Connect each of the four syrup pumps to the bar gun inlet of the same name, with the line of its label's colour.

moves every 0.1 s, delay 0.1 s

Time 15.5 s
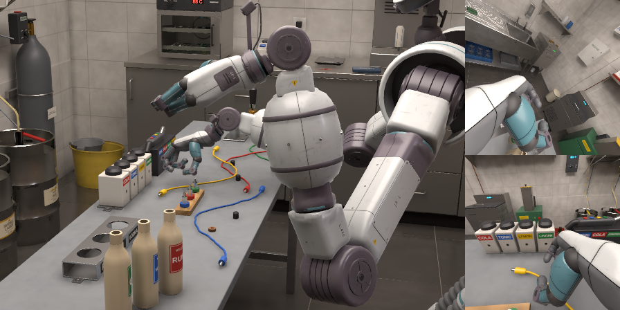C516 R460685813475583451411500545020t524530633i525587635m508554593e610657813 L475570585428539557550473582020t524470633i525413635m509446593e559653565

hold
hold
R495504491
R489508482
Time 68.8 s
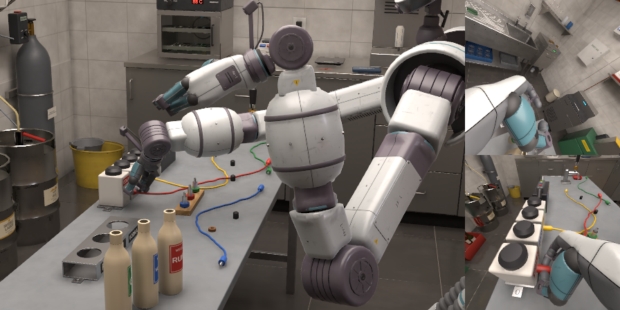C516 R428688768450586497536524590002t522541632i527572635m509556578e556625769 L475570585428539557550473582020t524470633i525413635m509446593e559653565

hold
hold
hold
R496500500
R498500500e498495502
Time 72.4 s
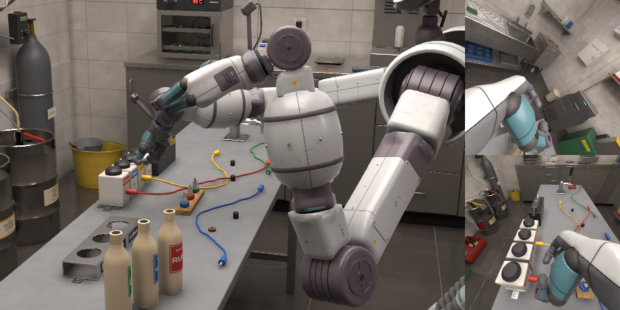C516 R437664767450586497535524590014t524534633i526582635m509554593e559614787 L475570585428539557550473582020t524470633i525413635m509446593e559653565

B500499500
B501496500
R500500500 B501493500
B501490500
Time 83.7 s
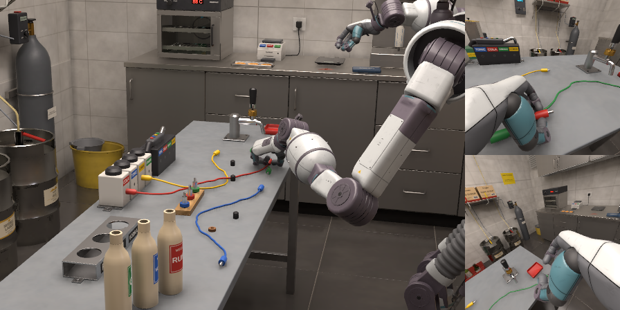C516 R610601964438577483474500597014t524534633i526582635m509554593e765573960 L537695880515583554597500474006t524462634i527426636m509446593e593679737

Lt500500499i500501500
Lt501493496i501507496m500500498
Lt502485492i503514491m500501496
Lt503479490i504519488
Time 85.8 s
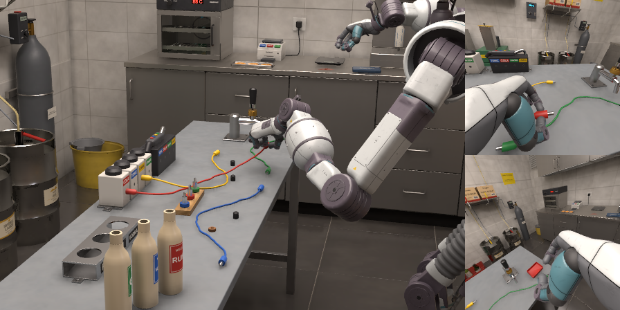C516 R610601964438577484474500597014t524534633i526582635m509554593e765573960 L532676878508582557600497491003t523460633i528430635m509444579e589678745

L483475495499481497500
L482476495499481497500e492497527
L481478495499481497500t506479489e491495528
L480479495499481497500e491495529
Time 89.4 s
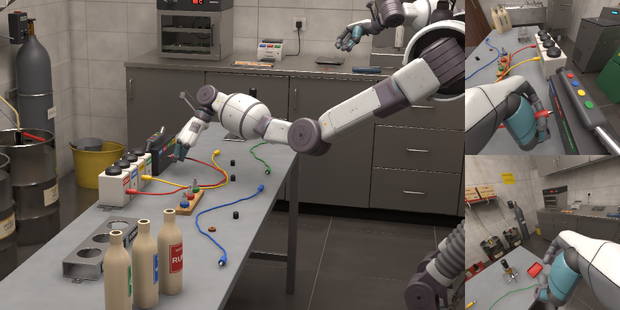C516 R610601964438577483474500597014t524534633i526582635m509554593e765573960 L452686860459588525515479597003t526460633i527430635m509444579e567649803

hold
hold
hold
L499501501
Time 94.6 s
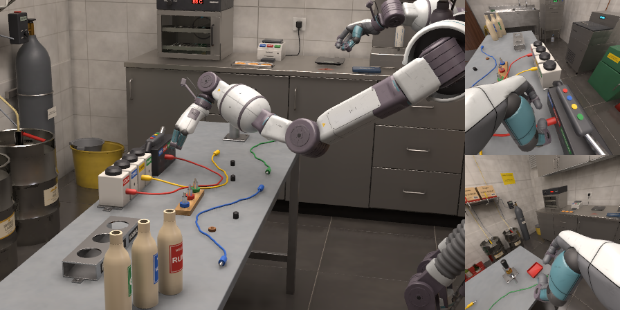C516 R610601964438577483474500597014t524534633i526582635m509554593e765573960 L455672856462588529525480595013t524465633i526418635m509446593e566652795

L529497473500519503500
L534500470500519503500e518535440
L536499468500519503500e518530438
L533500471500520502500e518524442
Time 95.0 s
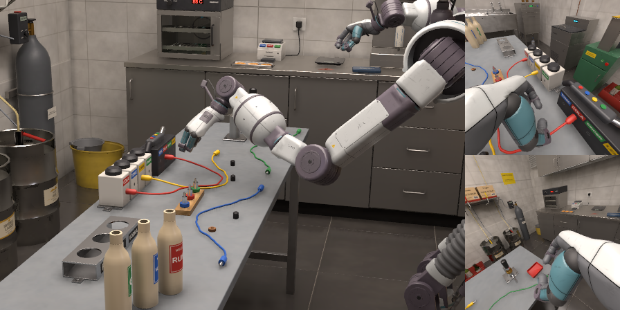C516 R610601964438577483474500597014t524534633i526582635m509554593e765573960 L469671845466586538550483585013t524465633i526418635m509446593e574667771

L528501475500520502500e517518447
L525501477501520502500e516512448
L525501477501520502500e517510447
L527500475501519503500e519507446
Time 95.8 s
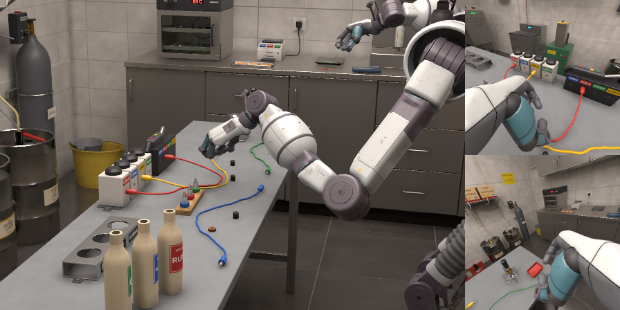C516 R610601964438577483474500597014t524534633i526582635m509554593e765573960 L493671825484584552589489544013t524465633i526418635m509446593e590673726

L525503477501519503500
L525505477501520503500
L526508476501520502500
L530512473501519502500
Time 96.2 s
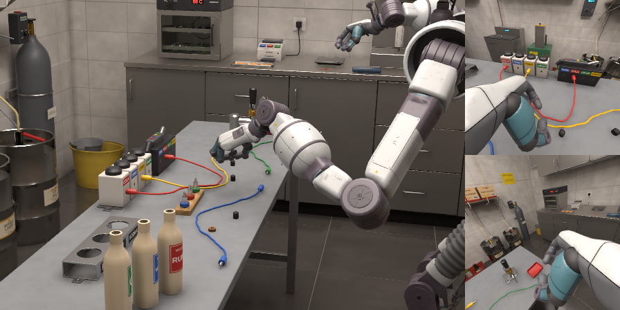C516 R610601964438577483474500597014t524534633i526582635m509554593e765573960 L505673816496584555598494517013t524465633i526418635m509446593e599668704

L534515470501519503500
L534518470501520503500
L531519472501519502500
L525518477501516502500e517465457
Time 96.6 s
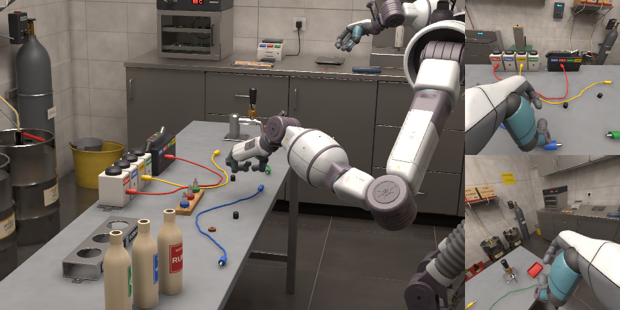C516 R610601964438577483474500597014t524534633i526582635m509554593e765573960 L520680804507584554599498490013t524465633i526418635m509446593e612657682

L519515482500513502500e511469468
L511509490500508501500e505482482
hold
L500501499
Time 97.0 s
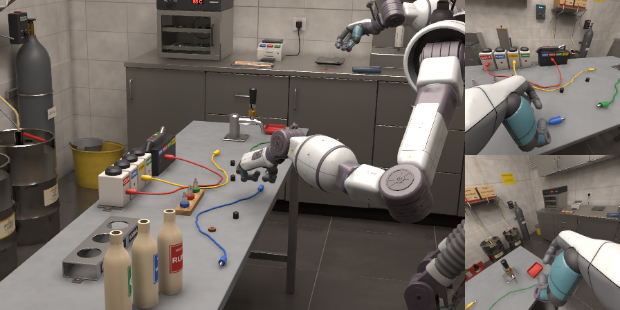C516 R610601964438577483474500597014t524534633i526582635m509554593e765573960 L525684800512584553597501477013t524465633i526418635m509446593e615649673

hold
hold
hold
hold
L502507510t501503500i500498500
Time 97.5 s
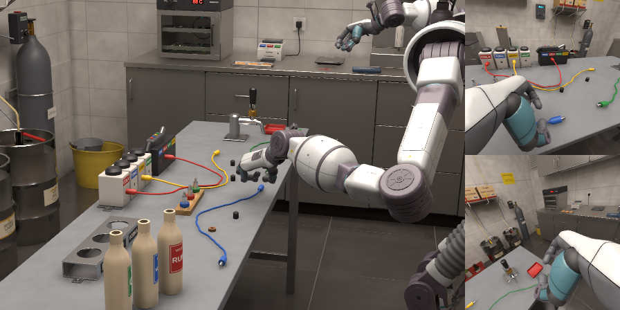C516 R610601964438577483474500597014t524534633i526582635m509554593e765573960 L525684800512584553597500477013t524465633i526418635m509446593e615649673

L505513518t500505500i499495500
L506517520
L504516517
L503515513
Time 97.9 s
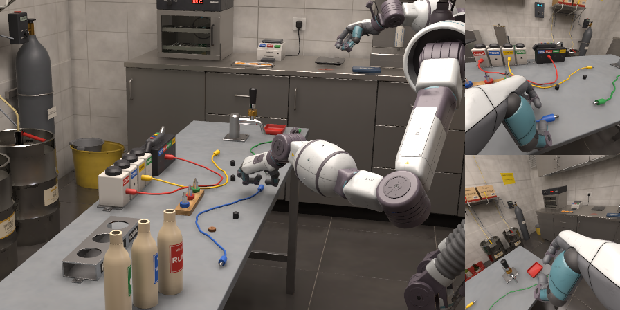C516 R610601964438577483474500597014t524534633i526582635m509554593e765573960 L527690807512584553597500477020t524470633i525413635m509446593e615657680

L502513508
L502513504
L501512503
L501508501
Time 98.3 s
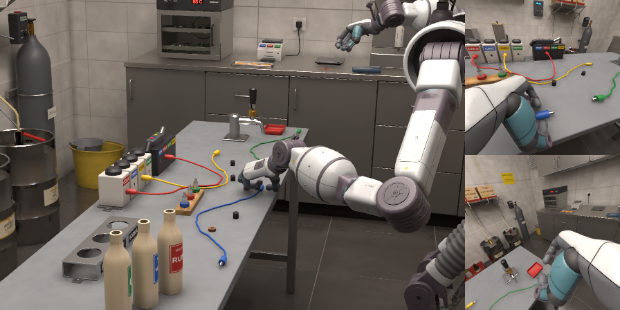C516 R610601964438577483474500597014t524534633i526582635m509554593e765573960 L528696810512584553597500477020t524470633i525413635m509446593e616661682

L500503500
hold
L500502500
hold
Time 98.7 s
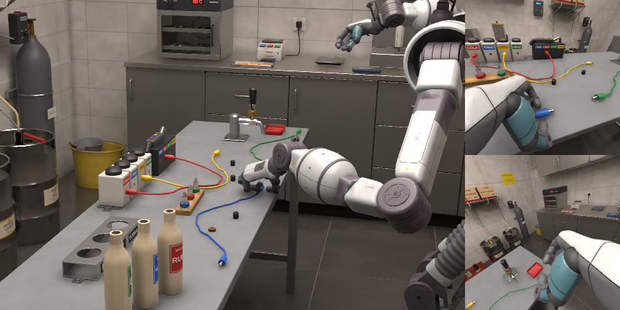C516 R610601964438577483474500597014t524534633i526582635m509554593e765573960 L528696810512584553597501477020t524470633i525413635m509446593e617661683

Lt500500501
hold
L500502500501500499500t500497500i500504500
L500502500502500499500t500495500
L500501500i501505500
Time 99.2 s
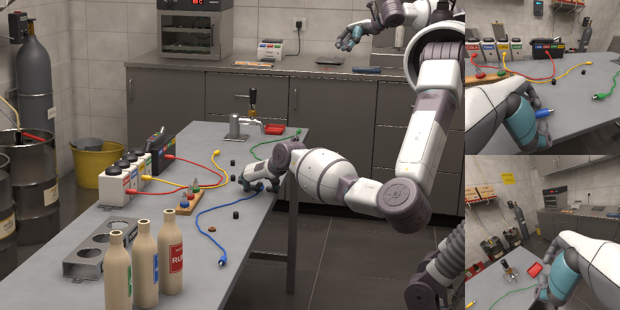C516 R610601964438577483474500597014t524534633i526582635m509554593e765573960 L528696810512583554597500477018t524469633i525415635m509446593e617661682

L500501500501500500500i501504500
Li500504500
Lt499499500i500504500
Lt499498500i500504500
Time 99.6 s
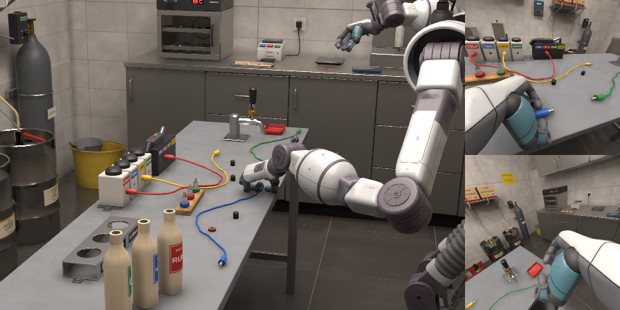C516 R610601964438577483474500597014t524534633i526582635m509554593e765573960 L528696810513583555597500477012t525465633i526420635m509446593e617661682

Lt499497500i500504500
Lt500496500i501504500
Li501504500
Lt500497500i501505500
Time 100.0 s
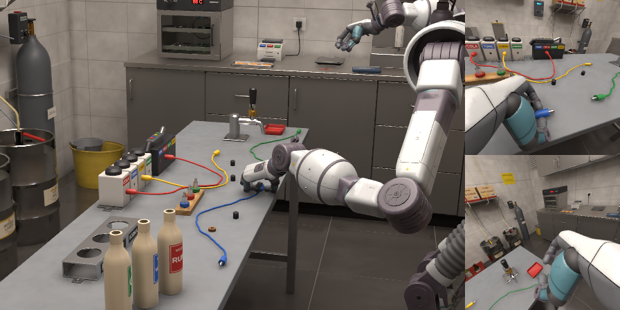C516 R610601964438577483474500597014t524534633i526582635m509554593e765573960 L528696810512583555597500477006t525462633i527425635m509446593e617661682

Lt499500500i499499500
Lt500492497i501508496m500500498
Lt501484493i503515492m500501496
Lt502479490i504521489
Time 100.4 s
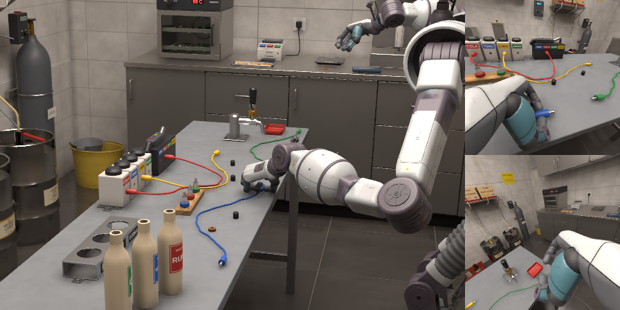C516 R610601964438577483474500597014t524534633i526582635m509554593e765573960 L528696810513583555597500477003t525460633i527427635m509445592e617661682

Lt502481491i503518490m500500496
L500498500t503480490i503519489m500500496
L500494500m500500496
L500487500t503481491i502516491m500500496
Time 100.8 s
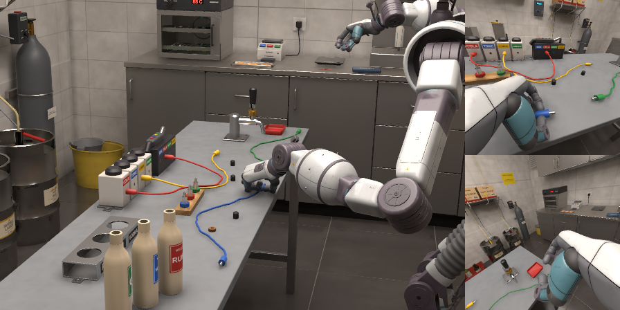C516 R610601964438577483474500597014t524534633i526582635m509554593e765573960 L528696810513583555597500477002t524460633i528429634m509446586e617660682

L499480500t502485493i502513493m500500496
L499476500t502489495i502509496m500500496
L500475500t502491496i502508497m500500496
L500482500
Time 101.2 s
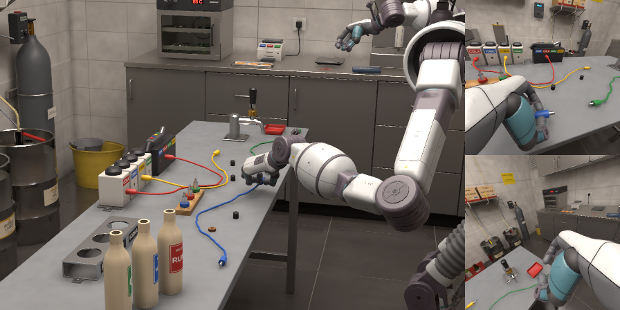C516 R610601964438577483474500597014t524534633i526582635m509554593e765573960 L527688810512583555597500477002t523460633i527429634m509446581e614657681

L500492500i501508496m500499498
hold
L500500500
hold
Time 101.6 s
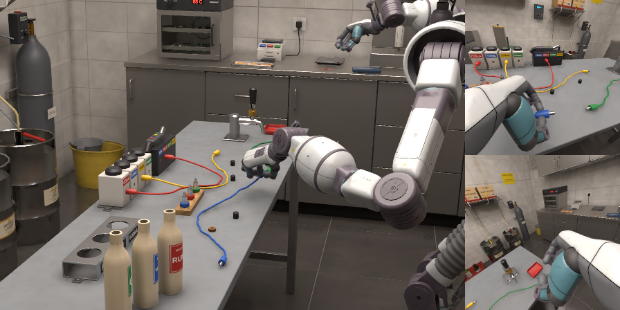C516 R610601964438577483474500597014t524534633i526582635m509554593e765573960 L528684810513583555597500477003t523460633i527428635m509445579e613657680

L497493497500499500500
L491481493500498499500
L485468488500496499500
L481458485500495498500
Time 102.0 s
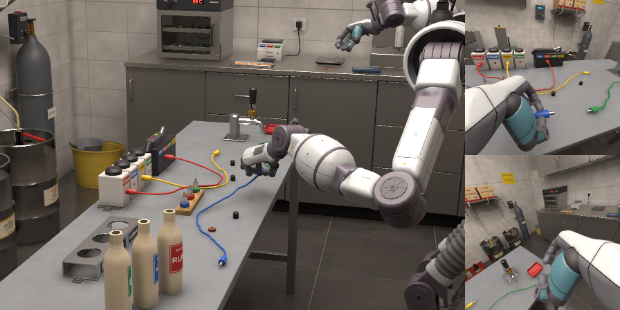C516 R610601964438577483474500597014t524534633i526582635m509554593e765573960 L525679808512583555598500479003t523460633i527428635m509445579e611654679

L479453483500494498500
L478451483500494498500t501489495i502510495m500499500
L478451483500494499500
L477451483500494499500t501491496i502509496
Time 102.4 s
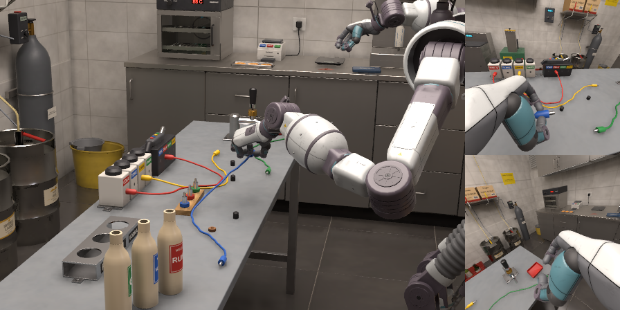C516 R610601964438577483474500597014t524534633i526582635m509554593e765573960 L516659801509582557599497488003t523460633i527429635m509445579e603645676

L477451483500494498500
L477451482500494498500e480473496
L478451483501494498500e481473496
L478451483500493499500
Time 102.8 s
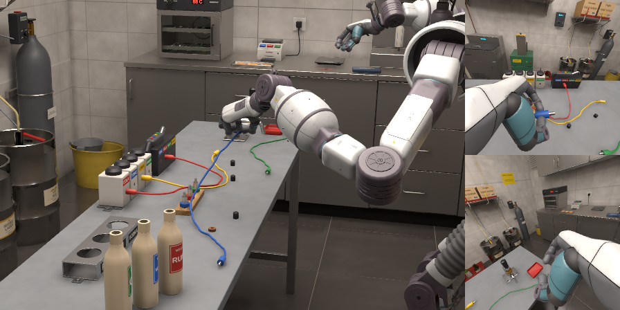C516 R610601964438577484474500597014t524534633i526582635m509554593e765573960 L507638793506581558600495497003t523460633i528429635m509444579e595634675

L477452486500491498500
L476452490501488497500
L478460497501486496500t502488495i502511494
L482471505500483496500t502486494i502513493
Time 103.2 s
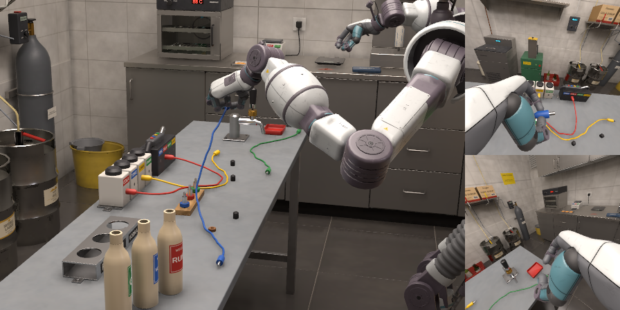C516 R610601964438577484474500597014t524534633i526582635m509554593e765573960 L497617787501580560599491512003t523460633i528429635m509444579e584625678

L487484514500481496500t502484493i502514492
L492493521501481496500t503482491i502516490
L497502530501484496500t504480490i503518489
L501508538500488497500i503518489
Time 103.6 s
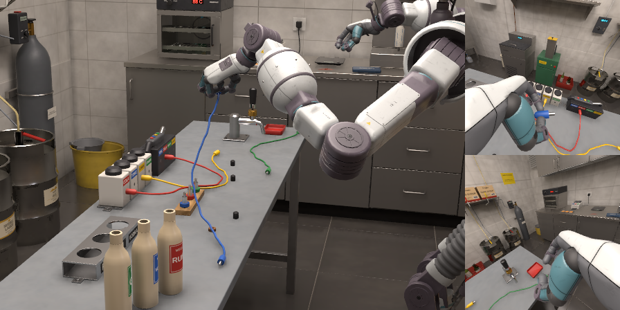C516 R610601964438577484474500597014t524534633i526582635m509554593e765573960 L491611793490579560591483537002t522460633i529429634m509444579e573627691

L505514546499495499500t504479489
L509518551499502501500
L510522552499506502500
L509524550500507502500t504483492i503515492m500500499e493517530
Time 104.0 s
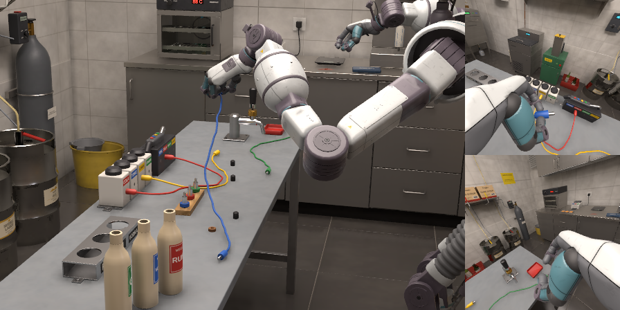C516 R610601964438577484474500597014t524534633i526582635m509554593e765573960 L493617813488580559589483541002t522460633i527429634m509444579e565635707

L503528546500506502500t503487494i502511494m500499498e496517528
L496532542t503490496i502509496e497517528
L491532533501497499500t503488494i502511494
L489526523501488497500t503485493i502513493m500501501
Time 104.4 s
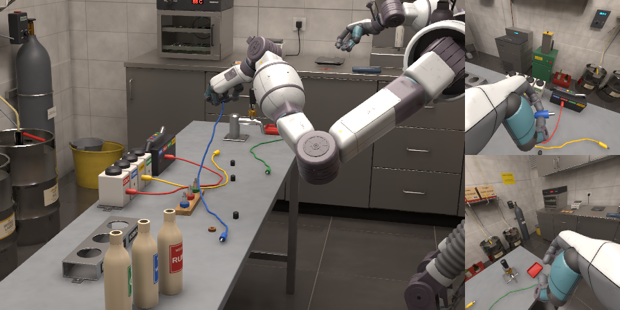C516 R610601964438577484474500597014t524534633i526582635m509554593e765573960 L493630832491580559592484536003t522460633i527429634m509443577e563642720

L487522515501483496500t503483492i503515492
L485522512501481496500t504481490i504517490
L482525510501480495500t504479489i503518489
L478527509501480495500
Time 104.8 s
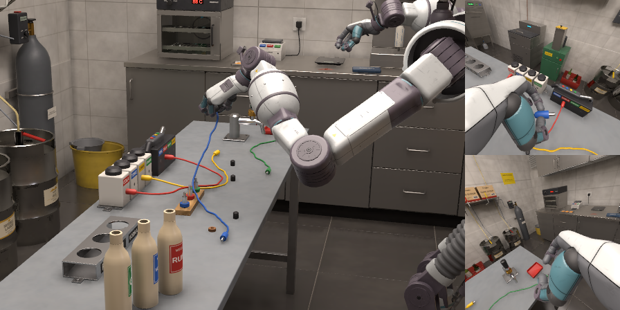C516 R610601964438577484474500597014t524534633i526582635m509554593e765573960 L487639839482580558580478556002t522460633i528430634m509444578e562648734

L475528508501481496500e497507531
L474529508501481496500e497505531
L474528508501481495500e497504533
L475528508501480495500
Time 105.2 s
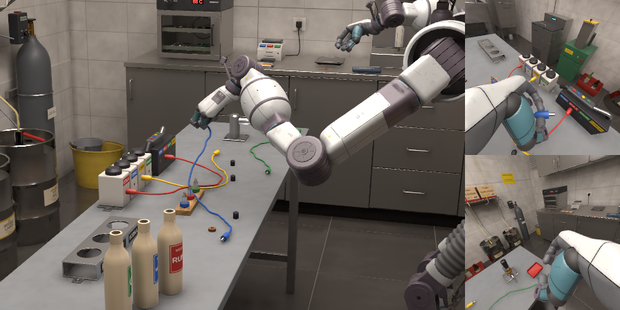C516 R610601964438577484474500597014t524534633i526582635m509554593e765573960 L476652842473580553559471575002t521460633i530430634m509444578e560650747

L474528508500480496500
L474528508500481496500
L474528508501481496500
L474528508501480496500
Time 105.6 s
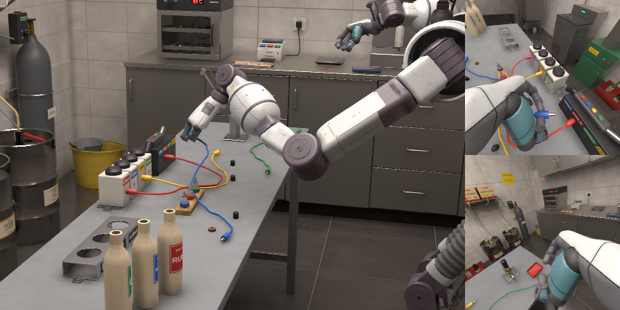C516 R610601964438577484474500597014t524534633i526582635m509554593e765573960 L465664845465582545534466588002t521460633i530430634m509444578e560651763

L477524507501481496500e496490536
L482520505500483496500
L486520503500488497500
L488525503
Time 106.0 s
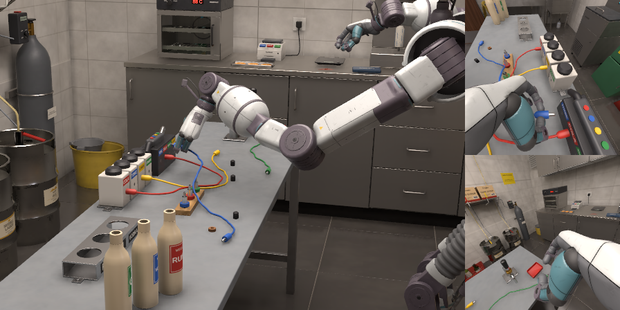C516 R610601964438577484474500597014t524534633i526582635m509554593e765573960 L455674847460584537508463593002t521460633i530430634m509444578e558647777

L490528502t506479489i501517490
L493529501
L496522501
L498510500
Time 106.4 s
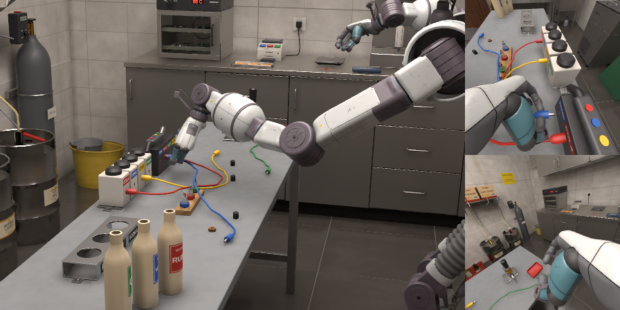C516 R610601964438577484474500597014t524534633i526582635m509554593e765573960 L452686848460584536506463593002t522460633i528430634m509444578e560649780

hold
Lt505483491i502514492
Lt504487494i501510495m500499498
Lt504490496i501507497m500499499
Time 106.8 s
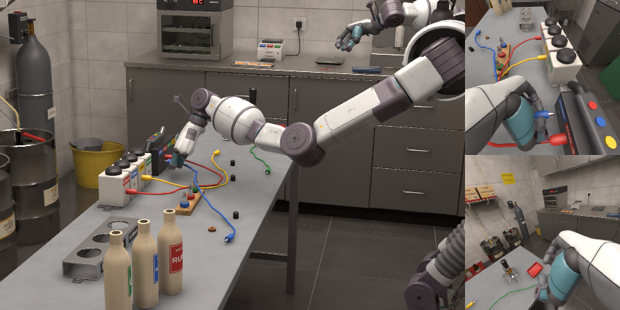C516 R610601964438577483474500597014t524534633i526582635m509554593e765573960 L451687848459584536506463593003t522460633i527429634m509444578e560649780

hold
Lm500500501
hold
L498499499
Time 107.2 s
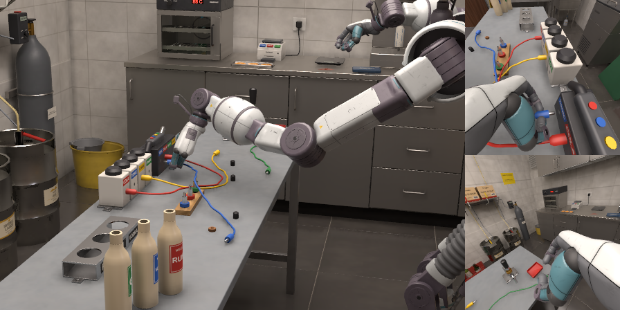C516 R610601964438577483474500597014t524534633i526582635m509554593e765573960 L451687848459584536506463593004t523460633i527429635m509443577e560649780

L496499499
L494500500
L494500501
L494500502
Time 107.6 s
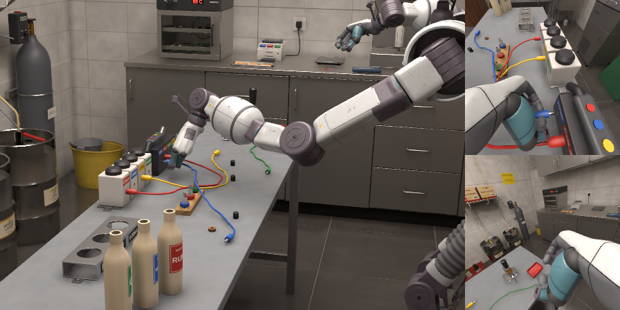C516 R610601964438577484474500597014t524534633i526582635m509554593e765573960 L449687848460584536506463593004t523460633i527429635m509443578e559647781

L495500502
L495500502
Lt502488495i502510495m500501501
L495500501t503486494i503512493
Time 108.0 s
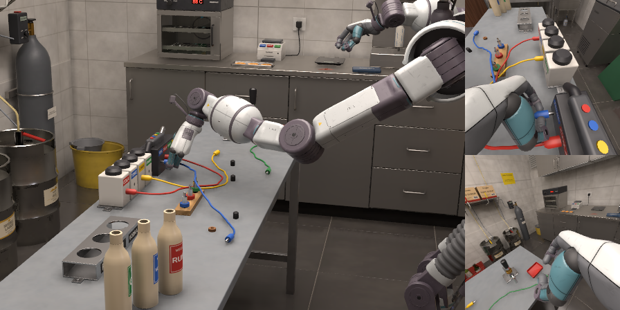C516 R610601964438577484474500597014t524534633i526582635m509554593e765573960 L448686848459584536506463593003t523460633i527428635m509443578e558646783

Lt503485493i503515492
Lt504483492i503517490
Lt504480490i503519488
hold
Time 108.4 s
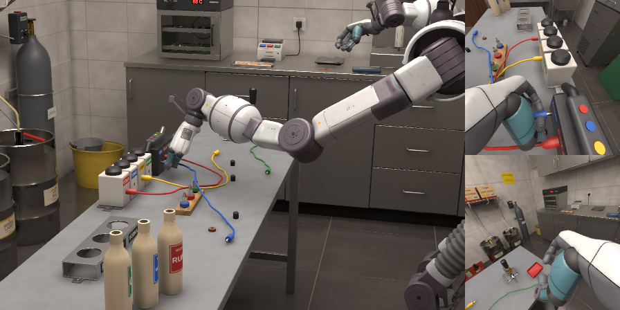C516 R610601964438577483474500597014t524534633i526582635m509554593e765573960 L447687848459584536506463593002t523459633i528428635m509444579e558646783

L499500501
L502500500
L506501499e500504492
L506501498t504483492i504517490e500504493
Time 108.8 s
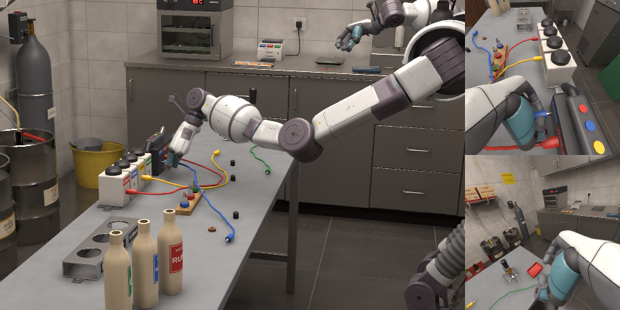C516 R610601964438577483474500597014t524534633i526582635m509554593e765573960 L448687848459584536506463593002t523459633i527428635m509444579e558646781

Lt503487494i503513492m500499498e501502497
Lt502491496i502510494
Lt502492497i502509495
Lm500500501
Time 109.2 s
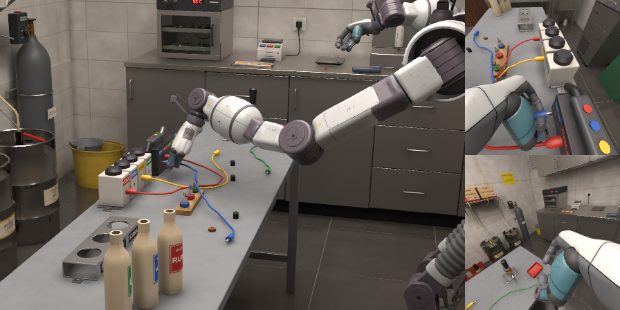C516 R610601964438577484474500597014t524534633i526582635m509554593e765573960 L449687848459584536506463593003t523459633i527428635m509443577e558647781

hold
hold
L500501502
L500501504
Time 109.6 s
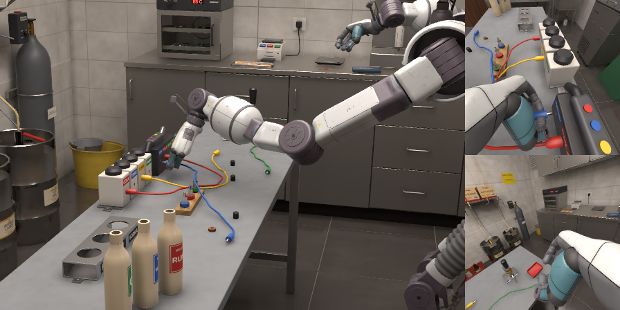C516 R610601964438577483474500597014t524534633i526582635m509554593e765573960 L449687848459584536506463593003t523459633i527428635m509444578e558647781

L500501503
hold
hold
hold
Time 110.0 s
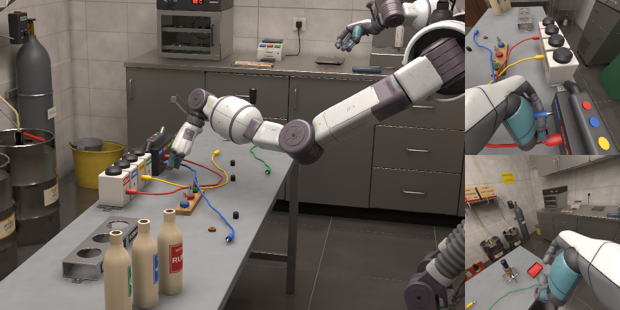C516 R610601964438577483474500597014t524534633i526582635m509554593e765573960 L449687849459584536506463593003t523459633i527428635m509444578e558647782

hold
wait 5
L496500500
L493500500
L493499501t501492497
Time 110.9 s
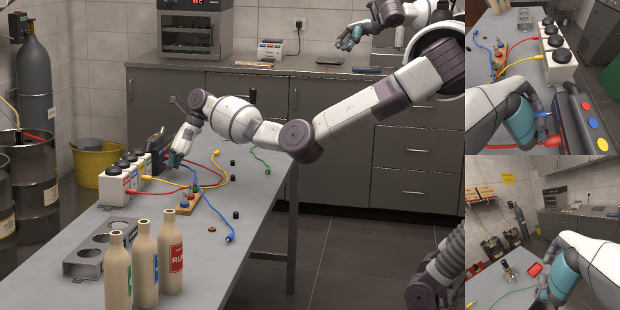C516 R610601964438577484474500597014t524534633i526582635m509554593e765573960 L447687849460584536506463593003t523459633i527428635m509444578e558646783

L494500502
Lt502490496i502512493
Lt503488495i503514492
Lt503486494i503516491
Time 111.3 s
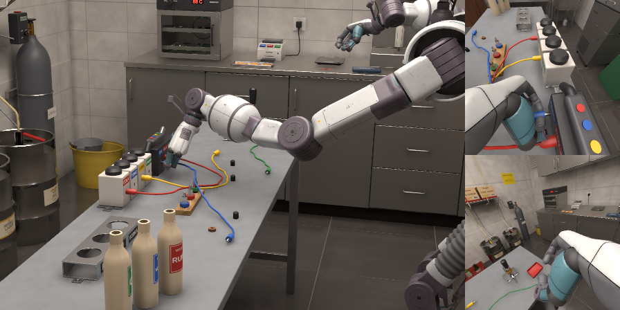C516 R610601964438577484474500597014t524534633i526582635m509554593e765573960 L446687849460584536506463593003t522459633i528428635m509444578e558645784

Lt503484492i503517489
Lt504482491i502519488
Lt504481490i503520487
hold
